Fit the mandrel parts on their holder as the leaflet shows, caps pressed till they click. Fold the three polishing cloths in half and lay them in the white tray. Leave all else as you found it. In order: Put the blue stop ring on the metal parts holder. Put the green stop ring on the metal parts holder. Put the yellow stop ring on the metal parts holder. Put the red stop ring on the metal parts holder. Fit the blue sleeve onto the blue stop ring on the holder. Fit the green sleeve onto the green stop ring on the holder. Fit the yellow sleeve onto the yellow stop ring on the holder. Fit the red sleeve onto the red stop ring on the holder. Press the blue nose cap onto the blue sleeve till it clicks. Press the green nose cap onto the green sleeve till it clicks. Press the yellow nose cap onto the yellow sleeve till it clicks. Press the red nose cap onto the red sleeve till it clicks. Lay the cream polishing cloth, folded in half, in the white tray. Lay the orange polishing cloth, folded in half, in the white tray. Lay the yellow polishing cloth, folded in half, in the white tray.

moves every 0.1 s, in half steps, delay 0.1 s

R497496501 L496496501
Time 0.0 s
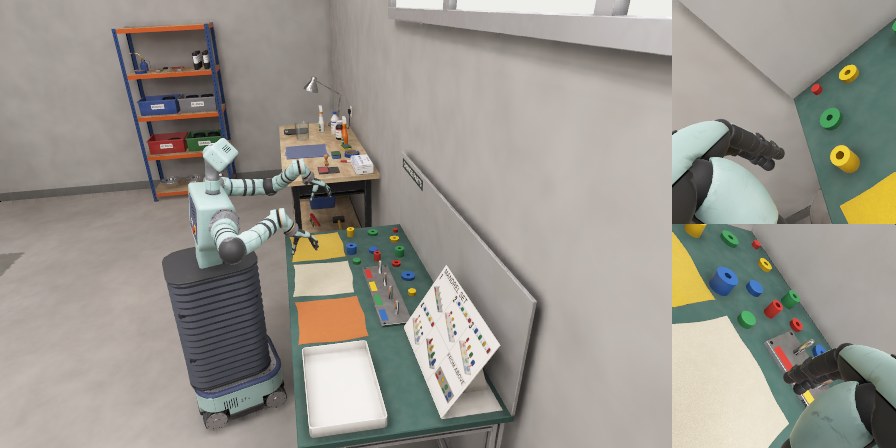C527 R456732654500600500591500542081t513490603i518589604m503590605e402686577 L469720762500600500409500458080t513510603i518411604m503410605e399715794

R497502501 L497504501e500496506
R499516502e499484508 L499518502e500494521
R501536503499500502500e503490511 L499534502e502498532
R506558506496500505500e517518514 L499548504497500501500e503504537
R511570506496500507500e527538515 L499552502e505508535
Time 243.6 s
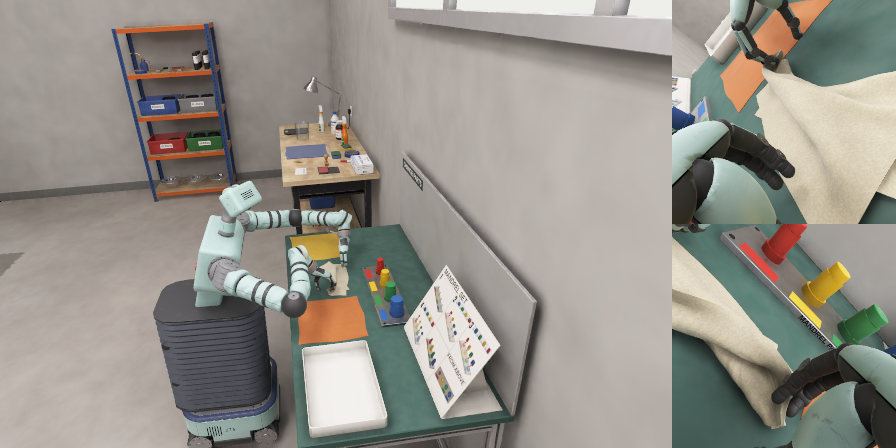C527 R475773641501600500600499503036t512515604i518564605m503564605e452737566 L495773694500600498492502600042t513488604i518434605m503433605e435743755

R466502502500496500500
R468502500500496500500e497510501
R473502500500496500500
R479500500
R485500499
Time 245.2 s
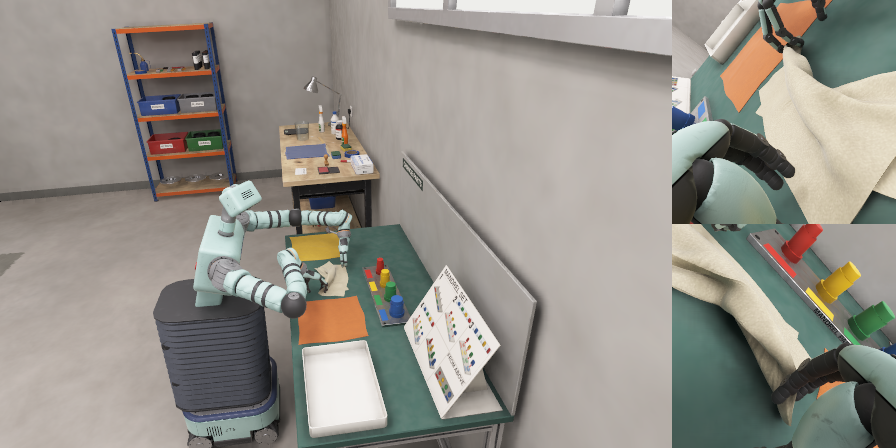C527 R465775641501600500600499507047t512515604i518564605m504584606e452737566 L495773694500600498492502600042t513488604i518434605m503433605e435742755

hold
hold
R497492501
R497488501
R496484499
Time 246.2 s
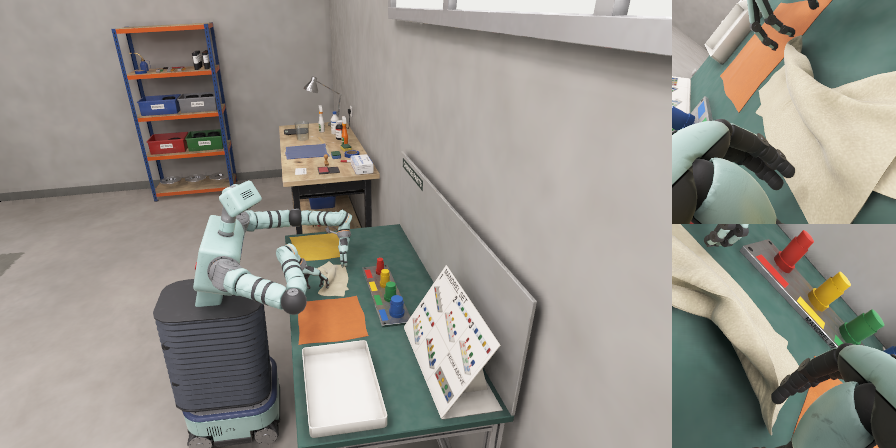C527 R465769641502600500600498508051t513515604i518564605m504592605e452733566 L495773694500600498492502600042t513488604i518434605m503433605e435742755

R498484499
R498488499
hold
R497494501
hold
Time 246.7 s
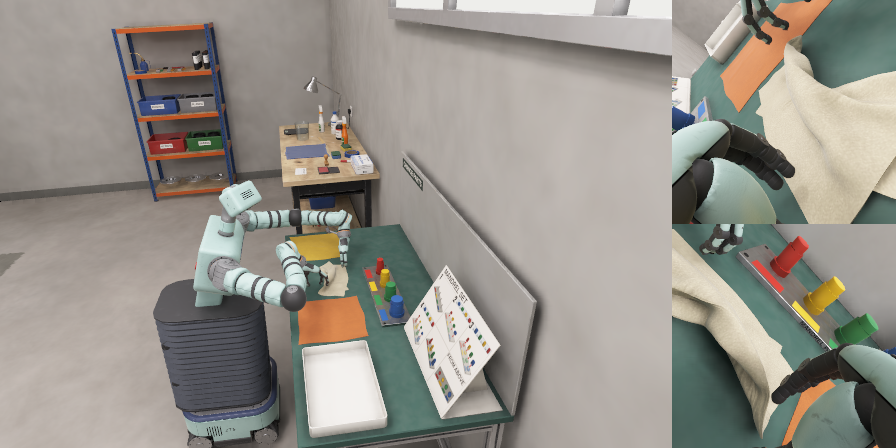C527 R465767641502600500600498508051t513515604i518564605m504592605e452730566 L495773694500600498492502600042t513488604i518434605m503433605e435742755

hold
R503498499498502499500m500495500 L496498499
R511498499498504499500m500489500 L497498497500498500500
R519496500500506500500m500486500 L495498496500496500500
R525496500500508500500m500488500 L495498496498496499500
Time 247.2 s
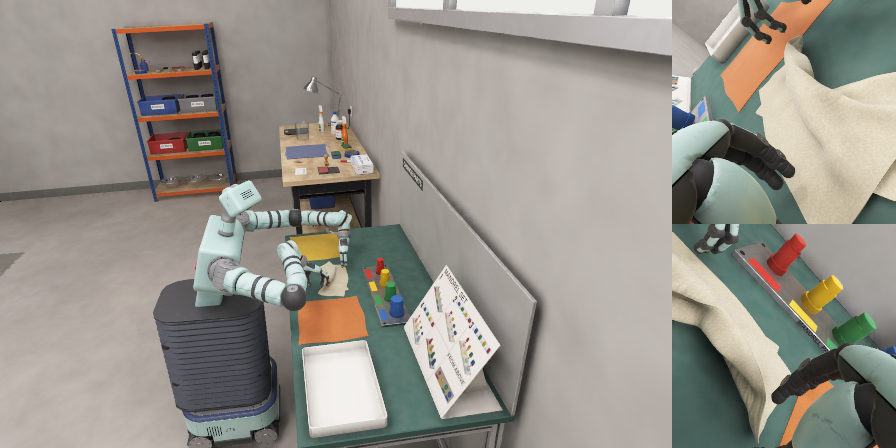C527 R467767641502600500600498506047t513515604i518564605m504585605e453729566 L495774693500600498491502600042t513488604i518434605m503433605e435743755

R530496497500510500500m500488500 L494498494498494499500
R534496498500510500500m500488500e503516505 L494500494500494500500
R536498499501512498500m500488500 L495502496
R536498499501512498500t501507499i499496500m500501500 L496504499
R536496499501510498500t500499500i499500500m500499500 L498504499
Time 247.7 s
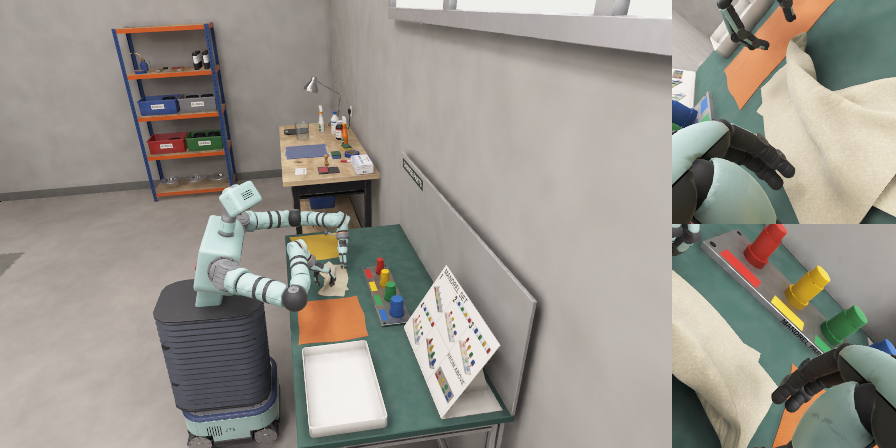C527 R477767641502600499600498496038t513515604i518564605m504567605e453731567 L494775692500600498487502599042t513488604i518434605m503433605e434744756

R536498499500510500500i500501500m500497500 L498504499
R534504498500510500500 L496504499
R530510497501508498500t500498500 L496504499
R521520499501506498500 L498502499
R515528499 L498500499
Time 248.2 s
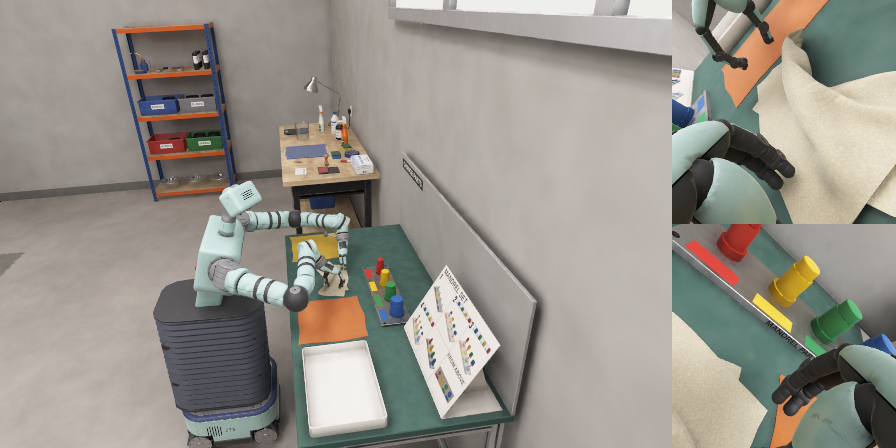C527 R486769640502600499599498487037t513514604i518564605m504564605e454733569 L494777692500600498488502599042t513488604i518434605m503433605e434745756

R509528499
R502524501
R498518499 L497496501
R496512499
hold
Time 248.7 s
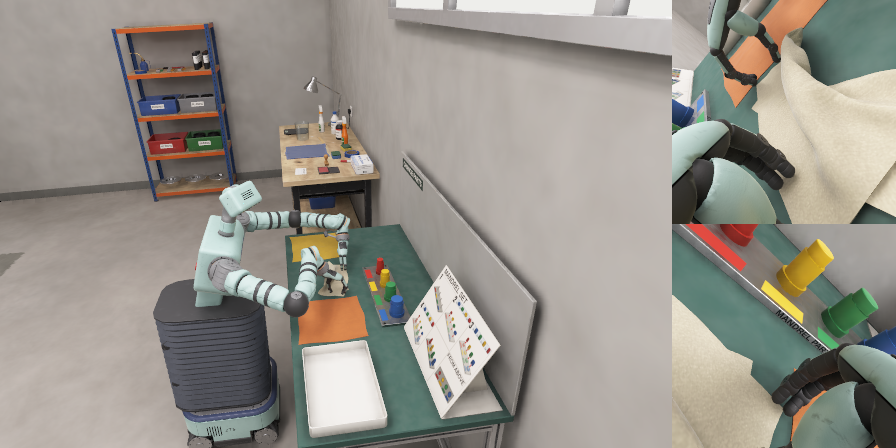C527 R488776640502600500599498486038t513514604i518564605m504564605e453739569 L494777692500600498488502599042t513488604i518434605m503433605e434745756

R497500501
hold
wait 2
R498500499 L498500499
R498504499 L498504499
R498506499 L498504499
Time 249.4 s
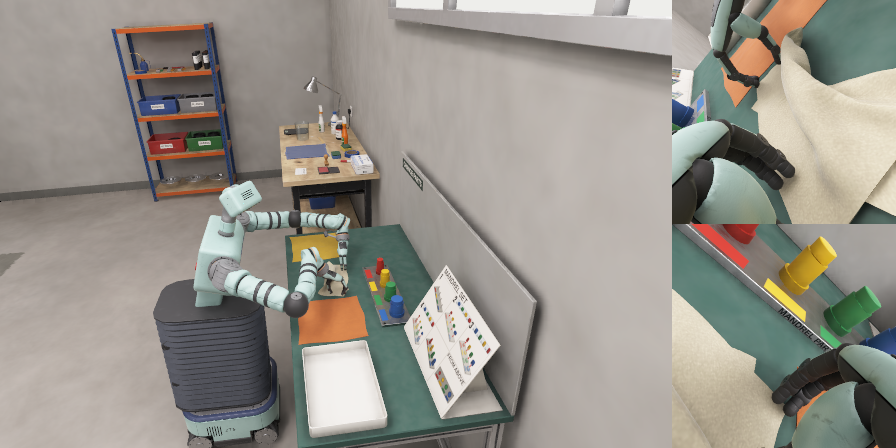C527 R488777640502600500599498486038t513514604i518564605m504564605e453739569 L494777692500600498488502599042t513488604i518434605m503433605e434745756

R498506499 L498502499
R498508499 L498504499
L498506499
R500506500t500500501
hold
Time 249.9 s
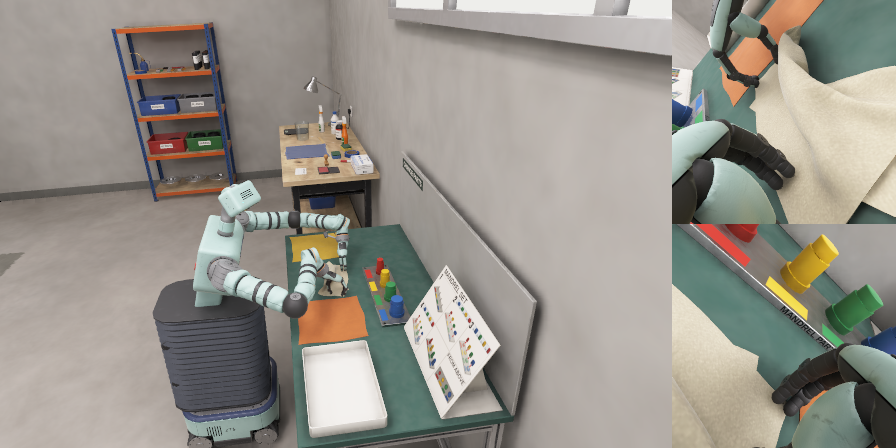C527 R488778640502600500599498487037t513515604i518564605m504564605e453740569 L494778692501600498488502599042t512488604i518434605m503433605e434746755

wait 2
R498506499 Lt502500501
hold
Rt501499500
hold
Rt501502500i500498500m500497500 Lt502497500i500503500m500503500
R500504500t500508500i500492500m500491500 Lt501492500i500508500m500508500
Rt501505500i500496500m500498500 Lt501488500i500512500m500512500
Rt502519496i499490498m500495498 Li500510500m500510500
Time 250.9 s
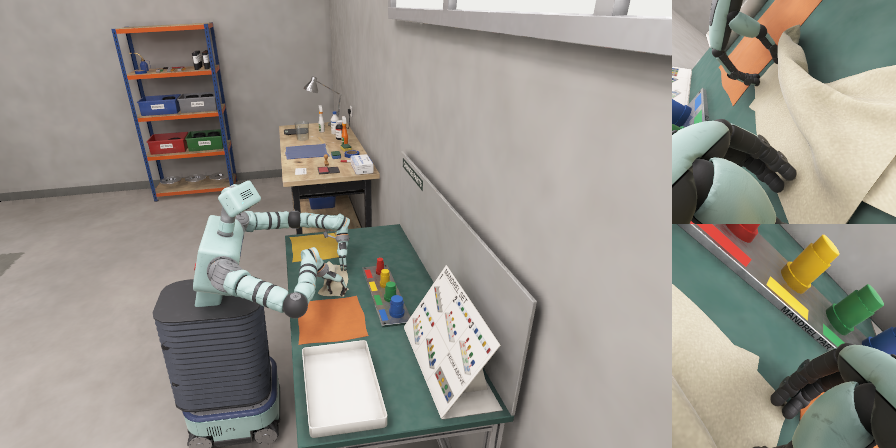C527 R488778640501600500599499487031t512516605i518560605m504560606e453740569 L494778692501600499488501599036t512487605i518438605m503438605e434745755

Rt504532489i499483494m500491496 Lt501501499i500505500m500505500
Rt505534486i499481493m500489496 Lt501490498i500504499m500502499
Rt503524489i500485495m500490497 L499504496t502477494i499511496m500506498
R499500497t502514494m500493499 Lt503464489i499518493m500509497
R499502497i500488496 L499504497t504464486i499517492m500509496
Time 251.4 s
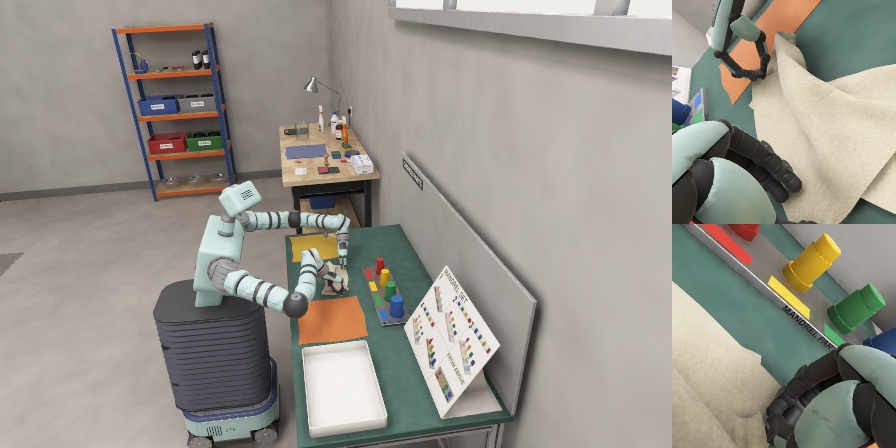C527 R488779640502600500599498487000t514539599i517548602m504550602e453741569 L494778692500600499487501599015t513477603i517451603m503448604e434745755

R498504499t502513494i499489496m500495499 Lt503477490i500512495m500508497
R498506499t501510496i499492497m500496499 L498500499t500513505i501490504m500493503
R498498499500500500500t501505499i499495499m500498501 L498498499m500492504
Rm500498501 Li499489503
Rm500497500 L498500499t500510503i499490503m500494502
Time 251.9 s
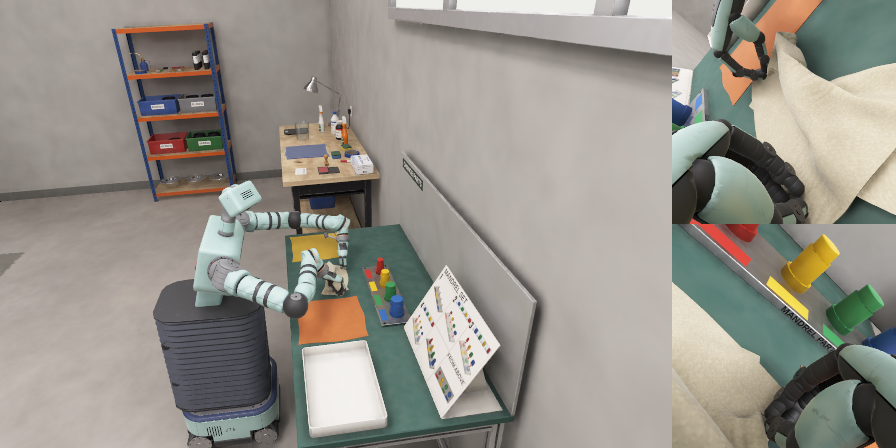C527 R488778640503600500599497487000t513539601i517546603m503549603e453740569 L494778692500600498488502599005t513468602i518451604m503449604e434746755

Rt501505498i500495498m500496499 Lt500509503i499492502
Ri500494498 Lt500509503i499493502m500496502
Ri500495499m500498500 Lt500509502m500497501
Rt501504499i500496499 Lt500510502i500494501m500498501
Rt501500501i500498500m500501501 L499502502t500510502
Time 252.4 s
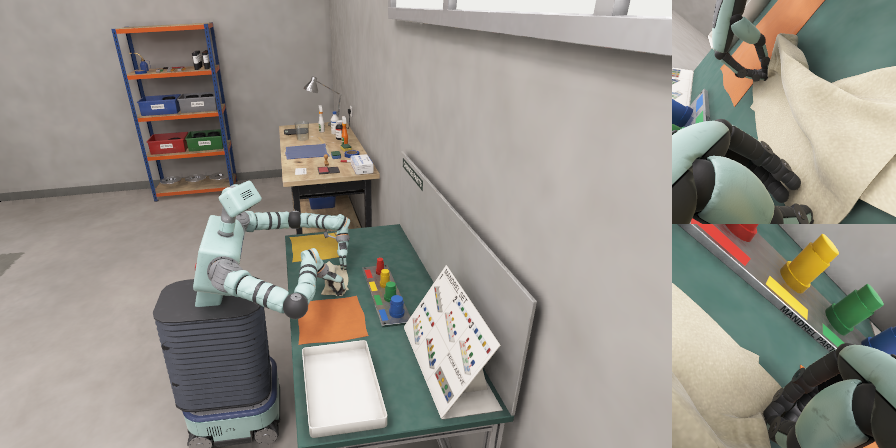C527 R488778640503600500599497486000t513539601i518546604m503546603e453740569 L494778692500600498488502599014t513472604i517445606m503445605e434746755

Rt501498501i500499500 L499500502t500510501i501497500
Rt501497501i500500501m500501501 L497496501t500510501
Rt501497501i500501500 L497490501t500509501i501503500
R497500501t501497502i500502501 L497484501i500504500m500501500
Rt500497502m500502501 L497480501t500498499i500504499m500502499
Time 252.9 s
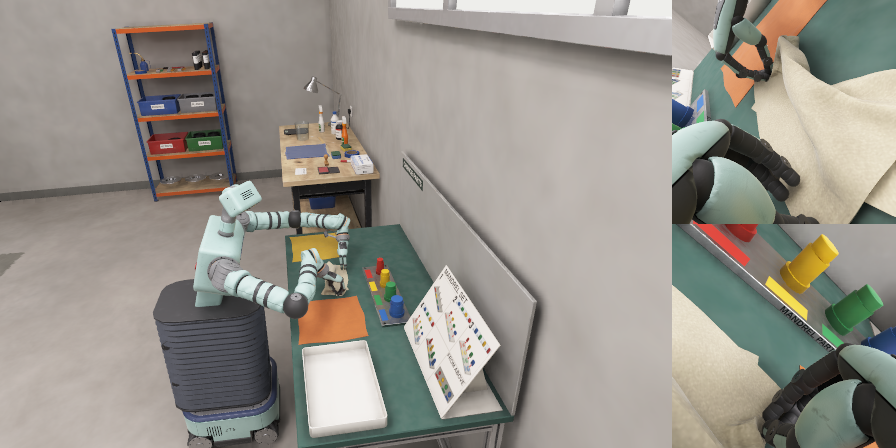C527 R489778640503600500599497486000t512536602i518545604m503546604e453740569 L494777692500600498488502599025t513481605i518443606m503444606e434745755

Rt500496501i500503501 L498482499t500494499
Rt500496501i500502501 L500488500t500493499
L499492502
hold
Rm500501501
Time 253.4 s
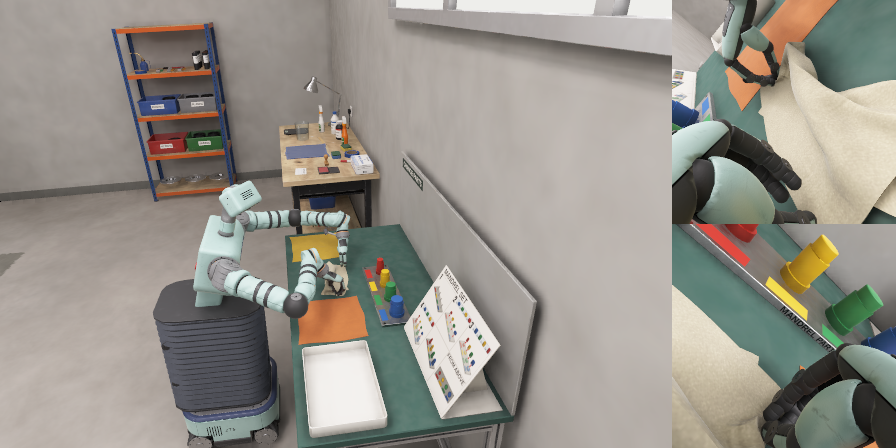C527 R488778640503600500599497486000t512535603i517545604m503546604e453740569 L494774692500600498488502599017t513476605i518446605m503446605e434743756

L498498499
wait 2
L498498499500494500500t500503500i500497500m500497500
Ri500503501 L496496501500488500500t500509500i500491500m500492500
L496496501500482500500t500514500i500486500m500486500
L494496500500478500500t500517500i500484500m500484500
L494496500500474500500i500488500m500488500
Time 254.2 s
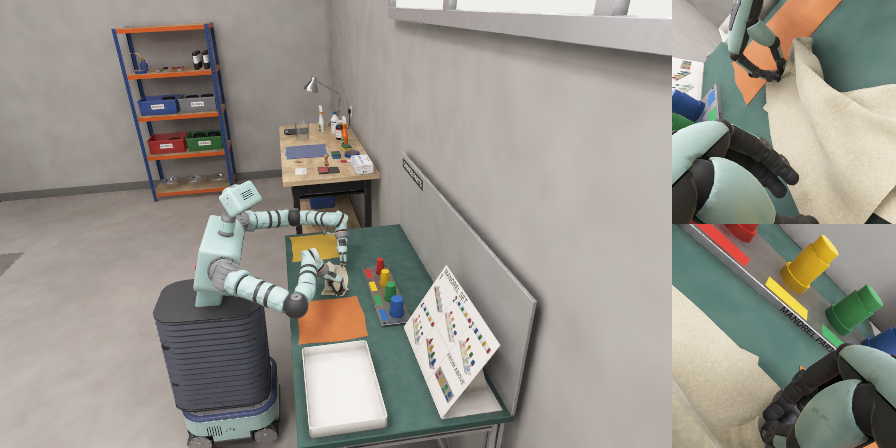C527 R488778640503600500599497486000t512535603i517546604m503546604e453740569 L494773692500600498479502598031t513482605i518439605m503439605e433743757

Rt501497502 L493494502500470500500
L493494502500468500500
L493494502500468500500
Ri500501501 L494494500500468500500
Rm500500501 L494496500500468500500
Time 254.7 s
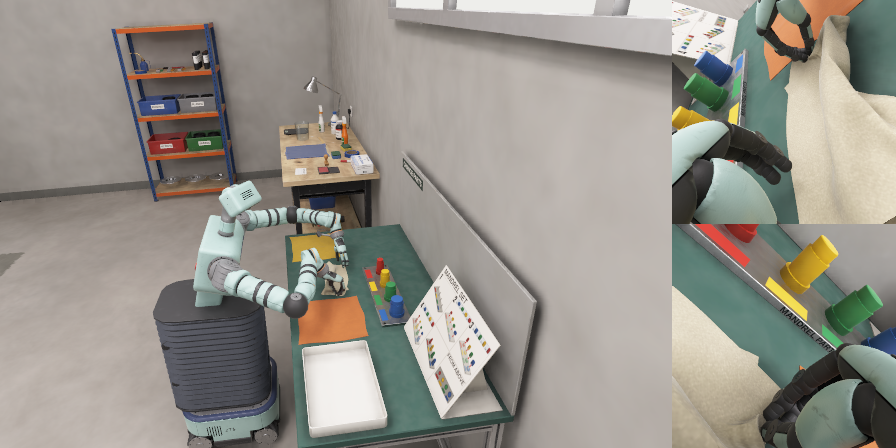C527 R488778640503600500599497486000t512535604i517547605m503547604e453740569 L493773692501600498453502588055t513494605i518427605m503427605e430742763

L494496500500468500500
Rt501498501 L494494500500468500500
Ri501500500 L494494500502468501500
L493496502502468501500
Rm500499500 L494496500500468500500
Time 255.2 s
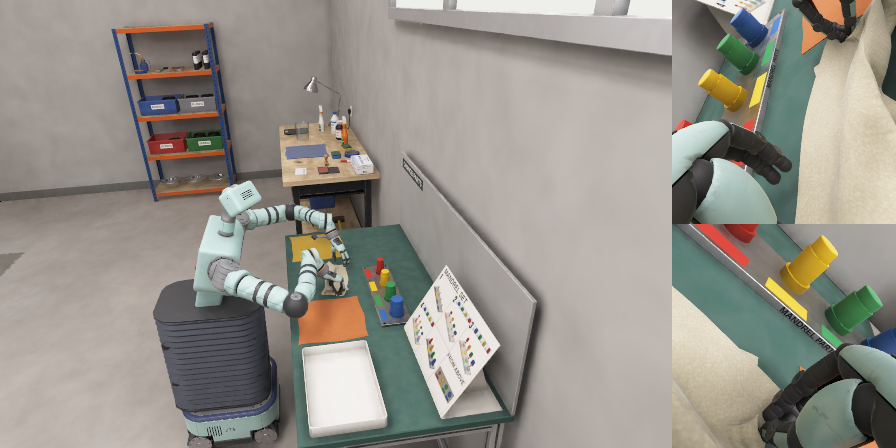C527 R489778640503600500599497486000t512535604i517546605m503546605e453740569 L491772692501600499428501569055t513495605i518427605m503427605e428738766

L496496501500468500500
L496496501500468500500
L494496500500468500500
L494496500500468500500
L494498500500468500500
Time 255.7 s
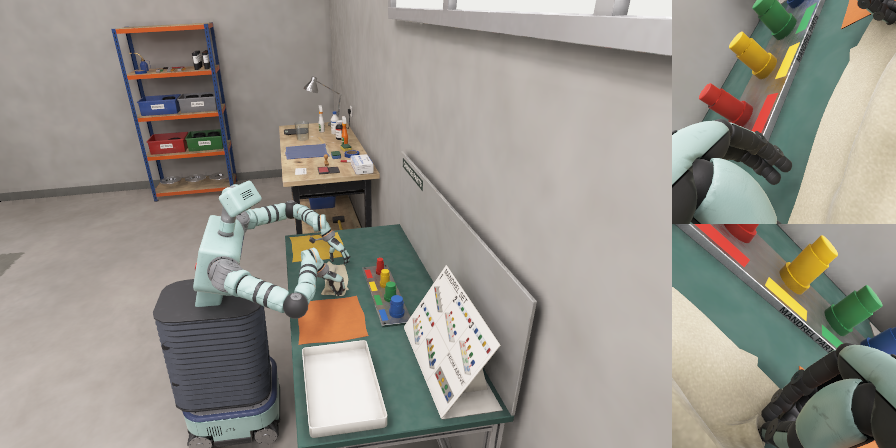C527 R489778640503600500599497486000t512535604i518546605m503546605e453740569 L490772693501600500410501544055t513495605i518427605m503427605e429736766

L494498500500468500500
L492500499500468500500
L492502499500468500500
L494502500500468500500
L496502501500468500500
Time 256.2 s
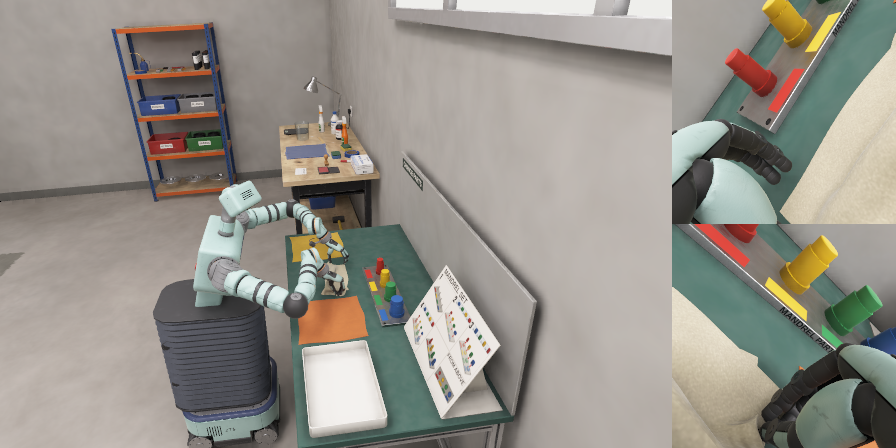C527 R489778640503600500599497486000t512535604i518546605m503546605e453740569 L488772693501600500401501514055t513495605i518427605m503427605e431733763

L494504500502468501500
L494506500502474501500
L496506501500480500500
L497508501
L498510499
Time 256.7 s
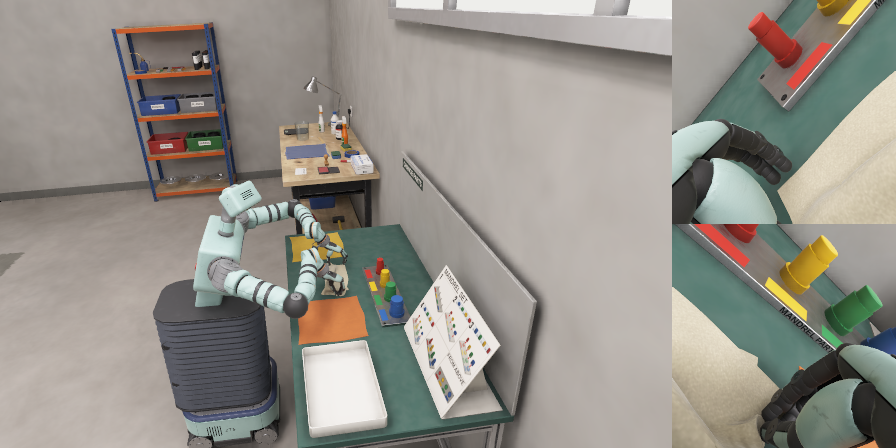C527 R489778640503600500599497486000t512535604i518546605m503546605e453740569 L488774693501600500401501488055t513495605i518427605m503427605e434732759

L498508499500500500500
L498504499
L498502499
hold
hold
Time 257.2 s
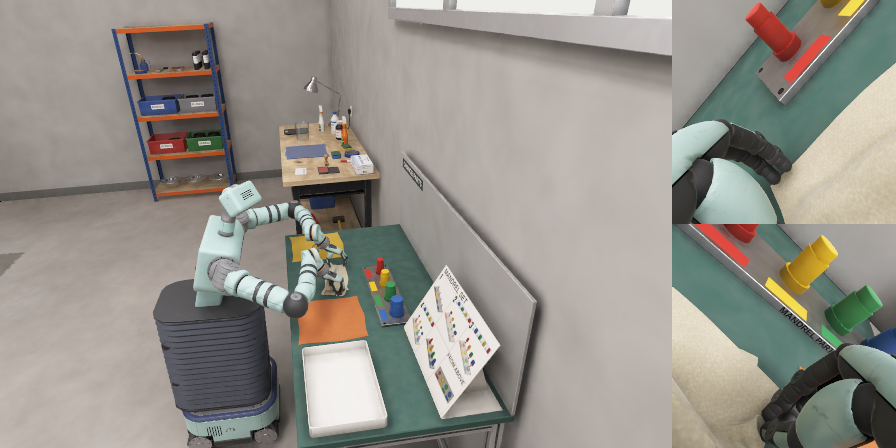C527 R489778640503600500599497486000t512535604i518546605m503546605e453740569 L487776693501600500401501487055t513495605i518427605m503427605e434733759

hold
L497498501499500502500
L496502501499500504500
L496502499
L498502499
L498502499
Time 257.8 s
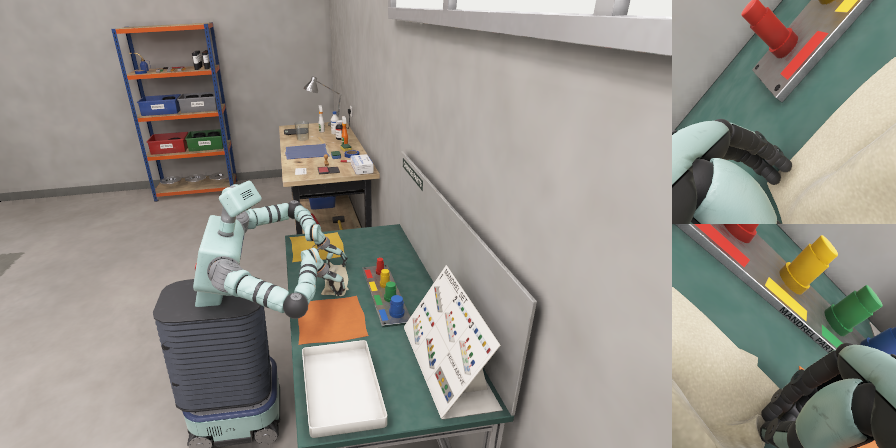C527 R489778640503600500599497486000t512535604i518546605m503546605e453740569 L487777693500600500401500487055t513495605i518427605m503427605e434733759

L498504499
L498506499
L497508501
hold
hold
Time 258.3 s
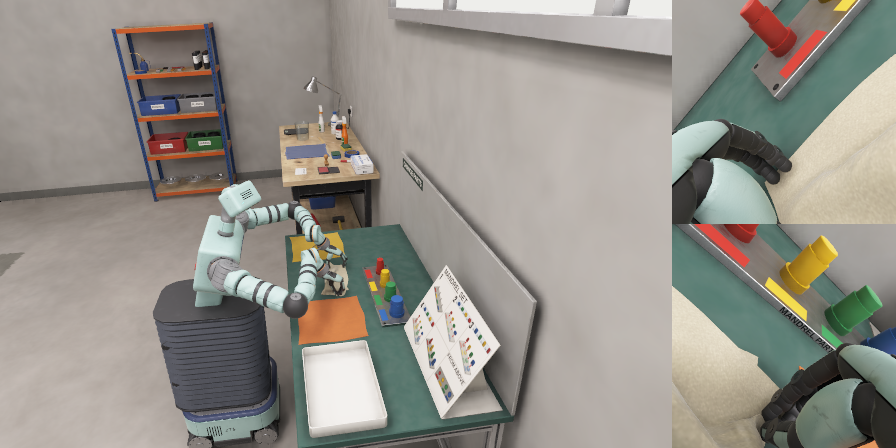C527 R488778640503600500599497487000t512536604i518546605m503546605e453740569 L487778693500600500401500487055t513494604i518427605m503427605e434734759

L498506499
hold
hold
Lm501500501
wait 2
Lt500494500i500506500m500505500
Lt500488500i500512500m500511500
Li500513500m500512500
Lt500492500i500512500m500499500
L497506501t501500500i500509500m500499500
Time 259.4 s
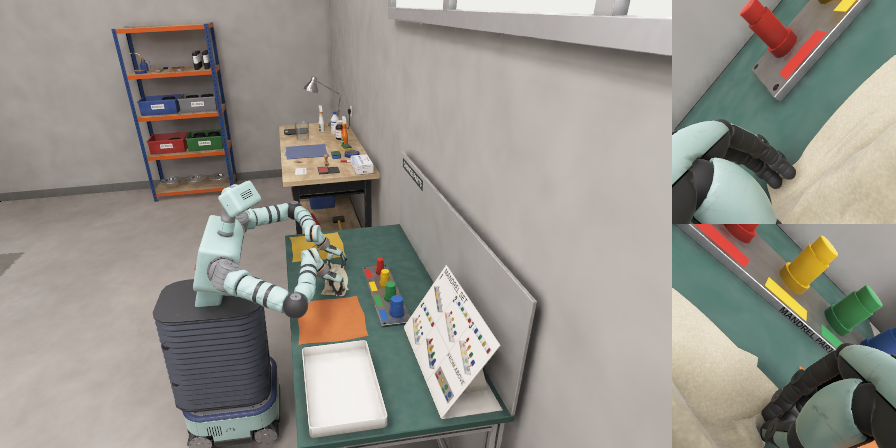C527 R488778640503600500599497487000t512535604i518546605m503546605e453740569 L487778693500600500401500487043t512491605i518437605m503433605e434734759

Lt501487498i500507498m500504499
Lt502474495i499515496m500510498
Lt503464490i499521493m500514497
Lt503467489i499518494m500512497
Lt503478491i500513496m501511498
